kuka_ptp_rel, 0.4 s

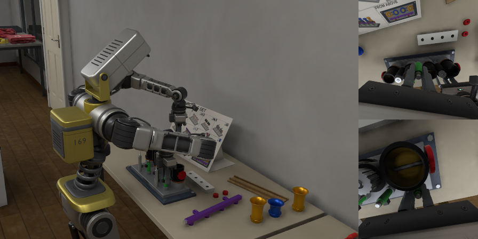R joints 74 20 -100 108 -110 81 96, 335 -22 77, 0 0 -100, -8 -100 0, 17. L joints 100 27 -104 89 -80 81 36, 479 101 218, 0 0 -100, -40 -92 0, 17. Torso joints 469. Base. Camera -532 -1413 931, 53 79 -33, 83 -55 2

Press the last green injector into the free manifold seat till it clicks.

R: PTP_REL {A1 0.20, A2 0.07, A3 0.23, A4 0.28, A5 0.22, A6 0.28, A7 0.09}
R: GRIP(0.4)
L: PTP_REL {A1 0.12, A2 0.03, A3 0.05, A4 0.07, A5 0.07, A6 0.10, A7 0.04}
L: GRIP(0.4)
SET_torso({t1 -1.0})
